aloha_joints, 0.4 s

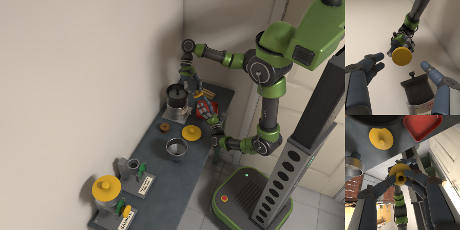R joints -32 38 65 47 -101 147, 467 159 271, -56 -6 -83, -2 -100 9, 14, tips 0 -21 145, 12 11 145, -12 9 147. L joints -3 -20 70 147 -64 -114, 416 157 219, 70 1 71, 38 -85 -37, 78, tips 0 48 145, 12 -47 147, -12 -47 146. Torso joints 817. Base. Camera -268 1051 1376, 48 -46 -75, -70 -71 -1
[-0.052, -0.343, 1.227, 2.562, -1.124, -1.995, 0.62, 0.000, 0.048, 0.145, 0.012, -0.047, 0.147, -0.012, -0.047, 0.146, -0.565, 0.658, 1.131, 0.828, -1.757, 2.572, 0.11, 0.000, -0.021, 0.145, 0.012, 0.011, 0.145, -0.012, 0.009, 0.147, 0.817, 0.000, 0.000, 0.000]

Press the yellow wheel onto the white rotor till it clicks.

[-0.004, -0.321, 1.230, 2.495, -1.146, -1.954, 0.53, 0.000, 0.042, 0.145, 0.012, -0.042, 0.147, -0.012, -0.042, 0.146, -0.564, 0.658, 1.131, 0.828, -1.757, 2.571, 0.00, 0.000, -0.010, 0.142, 0.012, 0.004, 0.142, -0.012, -0.002, 0.142, 0.817, 0.000, 0.000, 0.000]
